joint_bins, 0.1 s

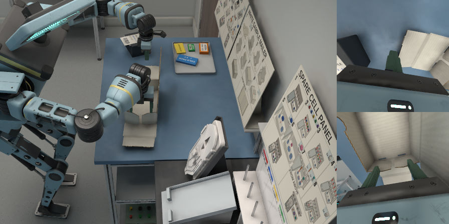R joints 119 24 -82 88 88 -97 -28, 551 -100 88, 1 1 -100, 100 3 1, 77. L joints 116 51 -81 96 86 -96 45, 545 300 64, 1 1 -100, 1 -100 -1, 0. Torso joints 351. Base. Camera 680 -1309 1318, -1 70 -72, 100 4 3

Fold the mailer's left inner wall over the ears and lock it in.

128 128 128 128 128 128 128 178 122 127 127 128 124 133 129 0 128 128 128 128
